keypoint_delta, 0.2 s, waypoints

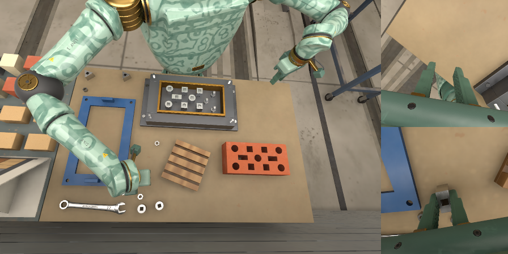R -120 668 22, 0 100 0, 100 0 9, 19. L 413 582 412, 0 100 -1, -87 0 -49, 31. Base. Camera 691, 10 94 32, 99 -10 0

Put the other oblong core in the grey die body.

R520428526514500492490500507 L500500499500500502500500502 B500500501
